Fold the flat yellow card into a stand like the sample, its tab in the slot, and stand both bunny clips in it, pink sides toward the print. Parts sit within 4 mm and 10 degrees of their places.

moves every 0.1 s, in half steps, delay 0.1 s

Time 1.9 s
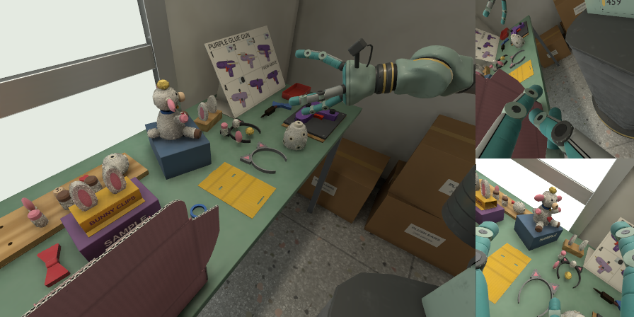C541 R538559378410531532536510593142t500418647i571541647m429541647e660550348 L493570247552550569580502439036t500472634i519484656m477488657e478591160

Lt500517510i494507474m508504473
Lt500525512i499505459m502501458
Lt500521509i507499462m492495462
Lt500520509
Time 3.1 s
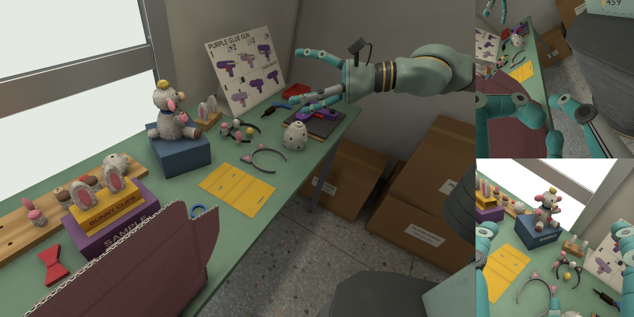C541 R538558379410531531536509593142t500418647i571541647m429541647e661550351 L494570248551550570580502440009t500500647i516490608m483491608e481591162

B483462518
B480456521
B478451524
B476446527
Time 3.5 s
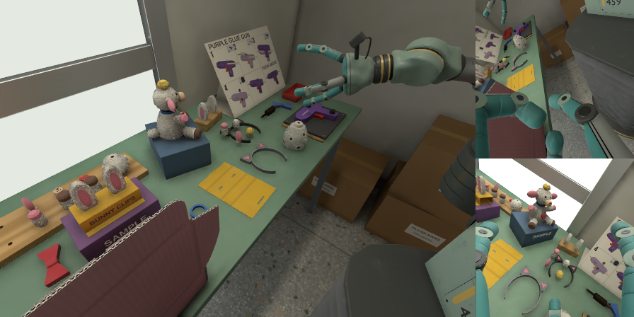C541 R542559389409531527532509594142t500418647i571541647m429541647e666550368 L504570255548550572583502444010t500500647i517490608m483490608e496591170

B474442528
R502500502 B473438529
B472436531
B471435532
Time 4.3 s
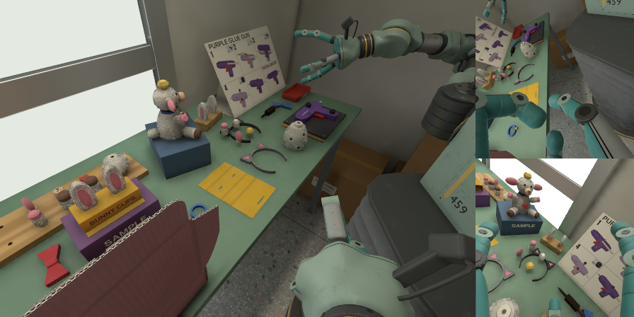C541 R549559426405531511514510598142t500418647i571541647m429541647e675550428 L535570288534550579591502459010t500500647i517490608m483490608e543591202

B475444527
B477448525
B479453523
B481459520
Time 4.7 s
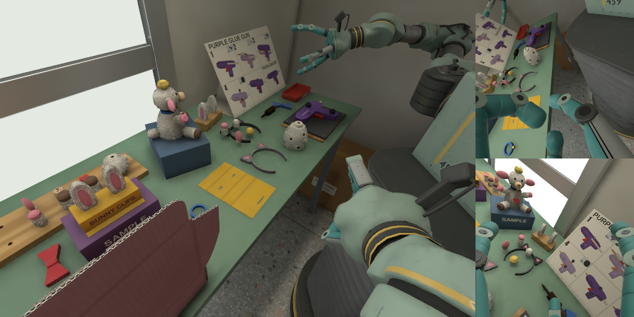C541 R551559447405531502505510599142t500418647i571541647m429541647e675550456 L549570308527550582595502468010t500500647i517490608m483490608e562591220

B484466517
B488473513
B491480509
B495488506
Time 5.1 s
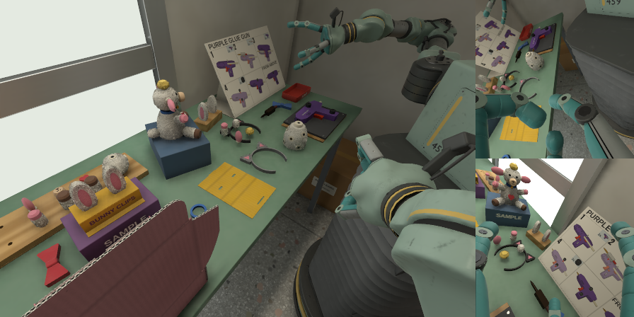C541 R550559458405530497500510600142t500418647i571541647m429541647e674550474 L556570319522550584596502473010t500500647i517490608m483490608e574591232

hold
hold
hold
hold
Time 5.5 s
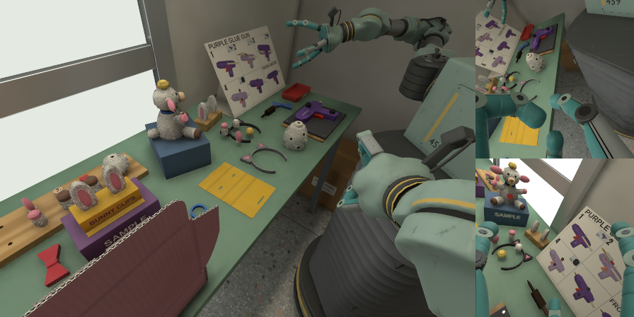C541 R550559460405531496499510600142t500418647i571541647m429541647e674550478 L557570321522550584597502474010t500500647i517490608m483490608e576591235

hold
hold
hold
hold
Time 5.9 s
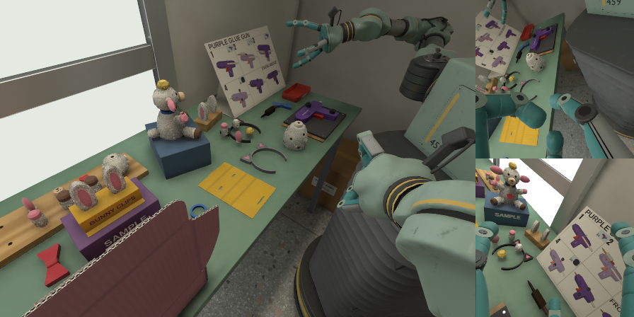C541 R550559460405531496499510600142t500418647i571541647m429541647e674550477 L557570321522550584597502474010t500500647i517490608m483490608e576591235

R498498498496500498500t500501500i499500500m501500500 L500498498500498498500
R476508505479506494500t500509500i492496500m508496500 L493492507497492492500
R453520513458512487500t500512500i490494500m510494500 L486486518494484483500
R431530516443516480500t500511500i491494500m509494500 L479482526491478477500
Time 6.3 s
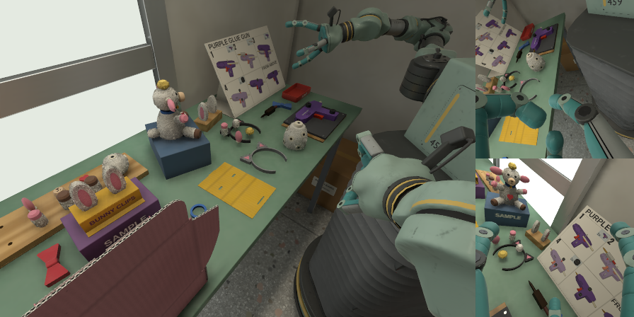C541 R549559460405531496500513599142t500421647i569540647m431540647e673550478 L557569321521550584597501475010t500500647i517490608m483490608e575591235

R421534513437518477500t500508499i491495499m509495499 L475482529491474473500
R416538505437518475500t500506500i491495500m509495500 L473484529491472473500
R417538497437520473500t500505500i491495500m509495500 L475486527491472473500
R416538489438522471500t500506500i490494500m510494500 L475488525493472473500
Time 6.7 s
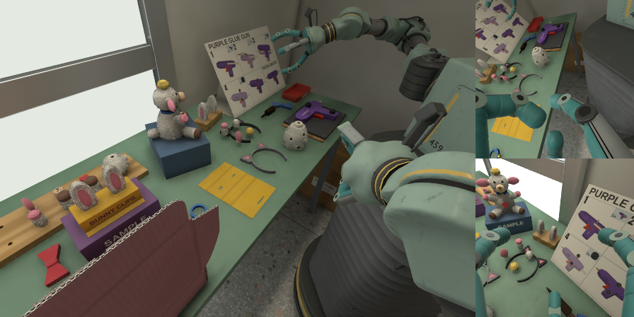C541 R536565462409541492512545589114t500434647i556532647m444532647e657552485 L553567326517552584598485489010t500500647i517490608m483490608e571588239

R415536481440522466500t500507500i490494500m510494500 L473488525493472473500
R414536471442522464500t500508500i490494500m510494500 L473492525493472473500
R415536463444524464500t500508500i490494499m510494499 L473494527493472473500
R416532453447526462500t500508500i490494495m510494495 L475496527493472475500
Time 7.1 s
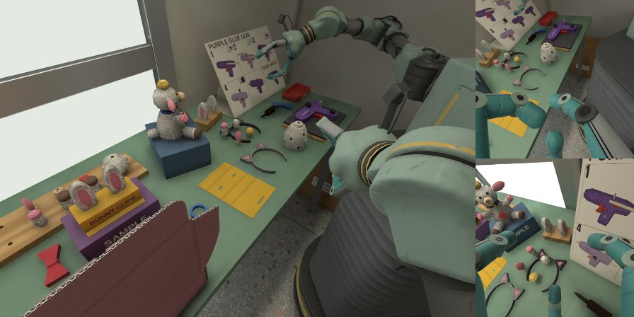C541 R522573460417553486532568566092t500441647i545526647m455526647e637553490 L548566331512553584595470505010t500500647i517490608m483490608e568586242

R419530445449526459500t500508500i490494491m510494491 L475498525493472475500
R422526436451528457500t500508500i489494487m511494487 L474502523493472475500
R426524428453530455500t500511495i496498494m504498494 L474504523495472474500
R431520419457532453500t500512492i496498494m504498494 L474508523495470474500e487506526
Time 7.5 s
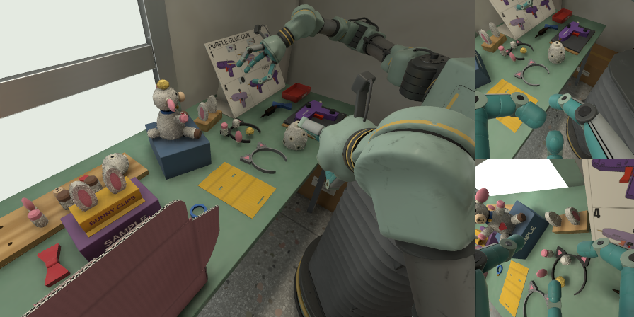C541 R510578453426564480554574540068t500450647i533519641m467519641e614556490 L543566335508555583588458520010t500500647i517490608m483490608e565584246

R434516411460534452500t500512489 L476512523495470474500
R441510402466536449500t500509493i499499499m501499499e350504440 L476516523495470472500e492506517
R446506395470538449500t500507499i494496497m506496497e355492430 L476518521495470474500e490508523
R453498388474540449500t500497503i500500499m500500499 L476522521495470474500
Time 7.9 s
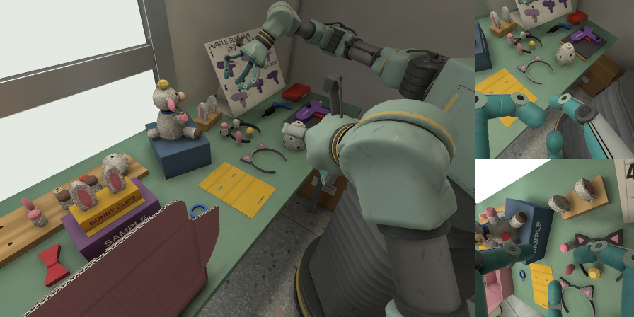C541 R497583438444578473580560507049t500466636i528516633m472516633e590559483 L538568339502557582574444537010t500500647i517490608m483490608e563585250

R461492384478542448500t500499499i500500499 L478526521497470474500
R468486379482544448500t500502496i499500500m500500499 L478530519497470474500
R476480376486546449500t500503495i501501501m499501501 L478534519497470476500
R486476371492550449500t500501497 L478540519497470476500
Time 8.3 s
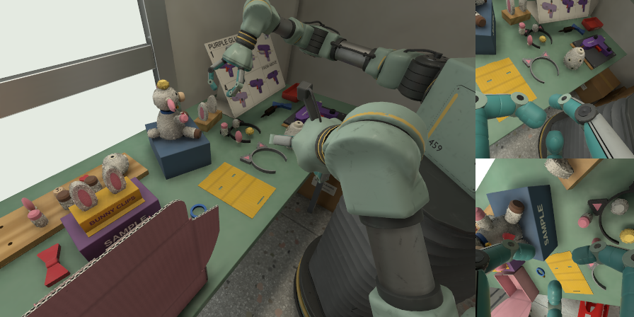C541 R490583419463589473592532479047t500467636i526515632m473515632e568555470 L533572343497559581558435550010t500500647i517490608m483490608e562587253

R493470368496552450500t500500498 L478544517499470476500
R503464365501554454500 L480546516499468476500
R511458366505554455500 L479550514499468476500
R519454365510554459500 L479554514499468476500
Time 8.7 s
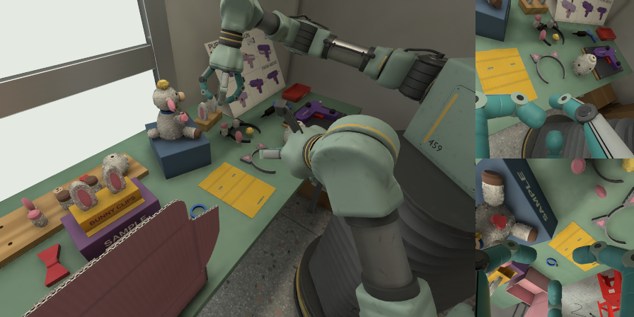C541 R488580401481595476589507455047t500468633i527516633m473516633e551548451 L529579346492561579541429558010t500500647i517490608m483490608e562591256

R528456368512556462500 L479558514499468476500e511544523
R532470372514554466500 L479560514502468478500
R535496381515550470500 L481562512502470478500
R527544415510536481500 L481566512502470478500
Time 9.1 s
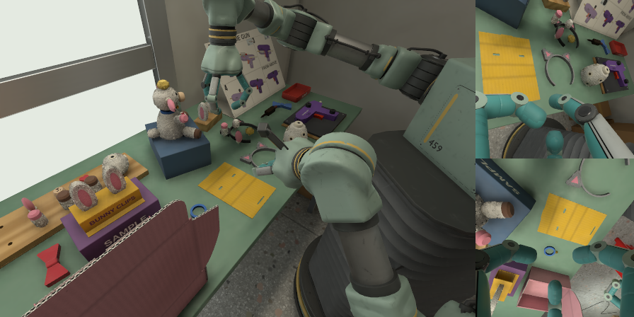C541 R492573376499599485567490426047t500469632i527516633m473516633e542538429 L525590349486562577516425564010t500500647i517490608m483490608e564598259

R517590452507522489500 L481568510502470478500
R508622483 L483572510502472480500
R506634495 L485572510502476484500
R504638500 L489572507502478486500e528552519
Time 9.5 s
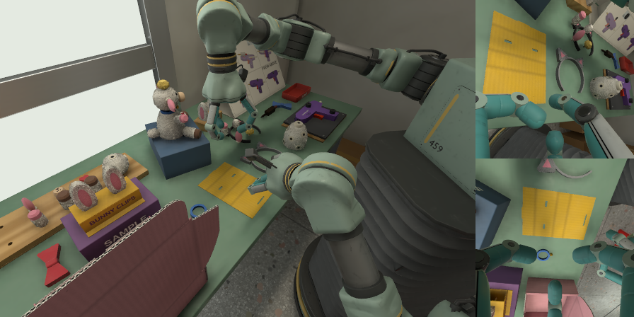C541 R495585365507599490553488416047t500469632i527516633m473516633e538545420 L521601350481564575496423564010t500500647i517490608m483490608e567606262

R504630500 L491568505503482488500
R504592500 L494548503501486492500
R504548500
hold
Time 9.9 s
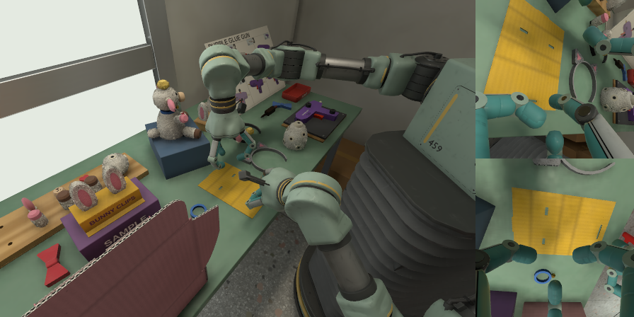C541 R495606365507599490552488416047t500469632i527516633m473516633e538559423 L519613351478564573483423562010t500500647i517490608m483490608e571613265

L504500500500500500500
hold
hold
hold
L502496500
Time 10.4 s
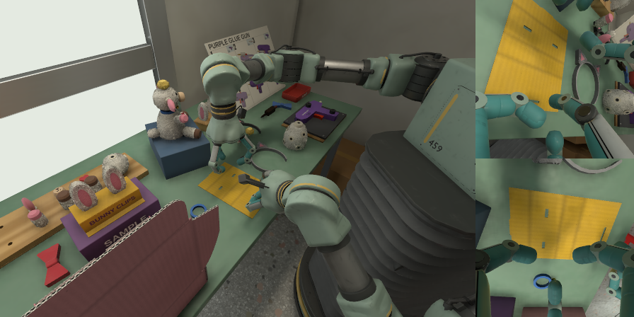C541 R495608365507599490552488416047t500469632i527516633m473516633e538561423 L519614351478564573481424562010t500500647i517490608m483490608e572614265

R504494500 L504494500
hold
hold
L502496498
hold
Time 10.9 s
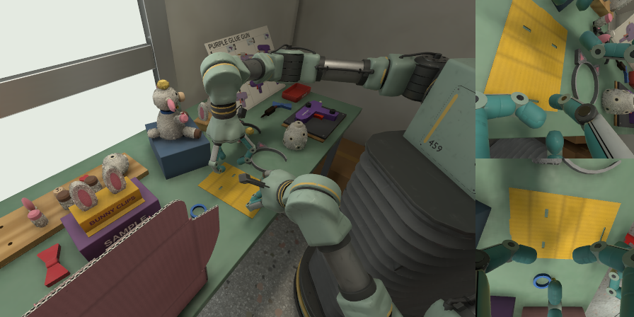C541 R496608365507599490552488416047t500469632i527516633m473516633e538561423 L519614351478564573482424562010t500500647i517490608m483490608e572614265

hold
R500528498 L500512498
R498558498 L496528498
R496584496498500500500e503564492 L494542499
R494588499e503564490 L492544499
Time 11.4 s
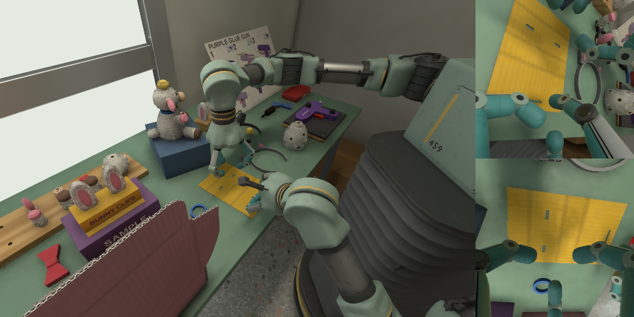C541 R495614365507599490552488416047t500469632i527516633m473516633e538563423 L518617351478564573481424562010t500500647i517490608m483490608e573615265

R498574498e503554490 L496542498
R500556500e503540492 L500538500
R502538500e503532492 L502534500
R504528500e504522496 L504528498
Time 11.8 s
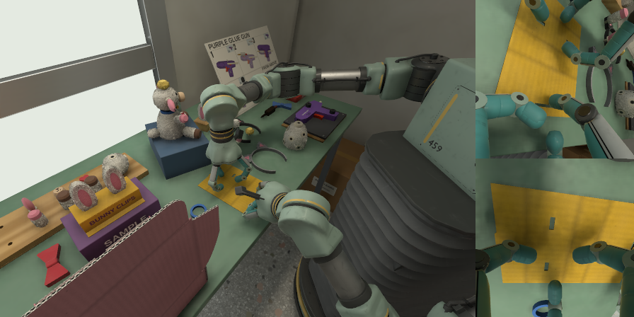C541 R494626365507599489552487416047t500469632i527516633m473516633e539572422 L517624351478564573482424562010t500500647i517490608m483490608e575618265

R512516501e502514500 L500518486
R522506500e505514508 L501508474
R532504498t500499501e508516513 L498504464
R538504498e508516515 L497502458t500496498
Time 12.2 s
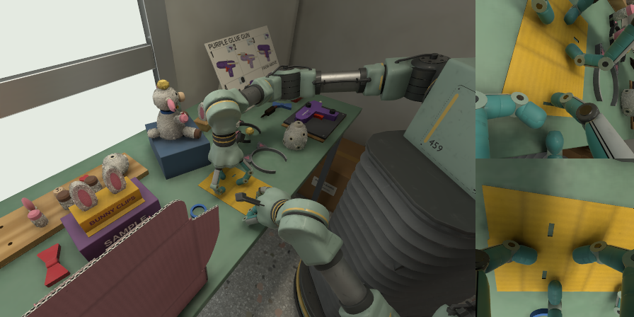C541 R496628365506599489553488416046t500469631i527516633m473516633e539575423 L517627349478564573482423562012t500504648i517490608m483490608e577620264

R542504495e508512517 L497502458
R542504493t500498502 L499502458t500494497
R532500494 L501500470t500493497
R520496498t500498503 Lt500492496
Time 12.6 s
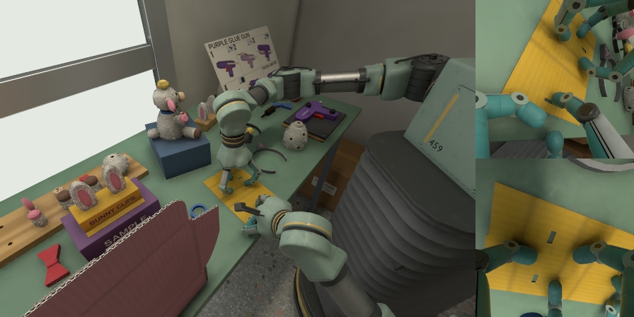C541 R501628364505599489553488416046t500469631i527516633m473516633e541576426 L517627342478564573482423561012t500504649i517490608m483490608e579619260

R503484510
R490472523498500496500 Lt500492495
R480468538494500497500t500498501 Lt500491495
R473474547491500495500t500500499
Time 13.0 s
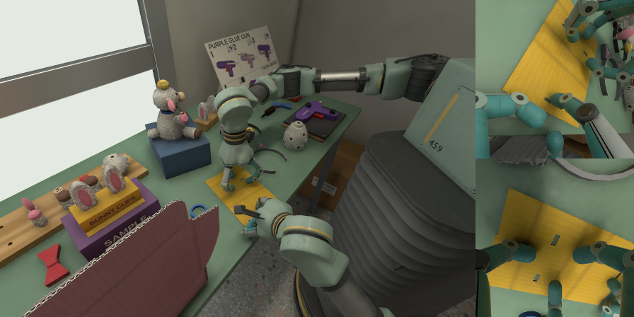C541 R502626366507599489553487416047t500468634i527516633m473516633e541575427 L517627341478564574482423561011t500502648i517490608m483490608e580619258

R471494551489500493500t500501499 Lt500491495
R473508545489500493500t500501499
R481512532
Lt500491495
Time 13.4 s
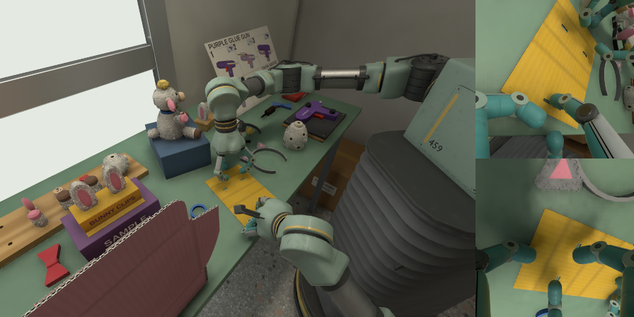C541 R497625374510598483552480417047t500468633i527516633m473516633e542574432 L517626341478564574482423561010t500501647i517490608m483490608e579619258

hold
hold
Lt500491495
L502504496500500498500
hold
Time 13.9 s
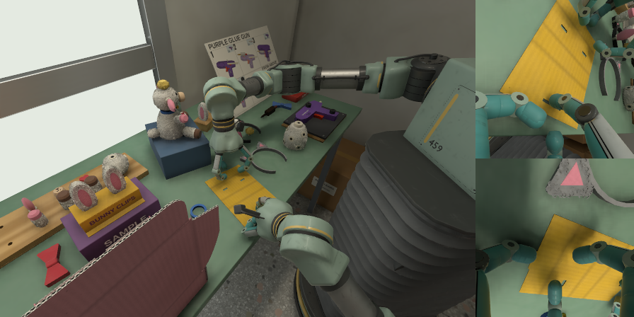C541 R496626375511598482552479417047t500468633i527516633m473516633e542574432 L517626341478564574482423561010t500501647i517490608m483490608e579619258

Lt500491495
hold
R500502500500494500500
R494510501500484500500
R494514499500480500500
